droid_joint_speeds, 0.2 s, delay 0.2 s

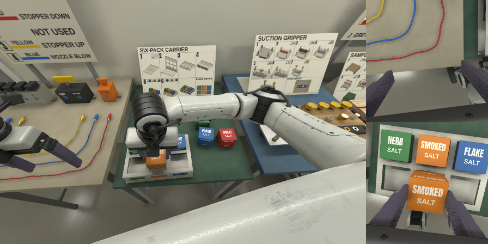R joints 66 14 -79 113 -117 99 102, 360 21 127, 12 9 -99, -16 -98 -11, 67. L joints 82 71 -82 118 -92 92 -143, 389 325 173, 0 0 -100, -16 -99 0, 128. Torso joints 394. Base. Head -15 52. Camera 143 -20 576, 60 -16 -79, -26 -97 0

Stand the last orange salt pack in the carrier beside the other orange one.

[-0.02, 0.00, -0.03, -0.01, -0.03, -0.02, 0.00, 0.55, 0.00, 0.00, 0.00, 0.00, 0.00, 0.00, 0.00, 0.00, 0.000, 0.000, 0.000, 0.00, 0.00, 0.00]
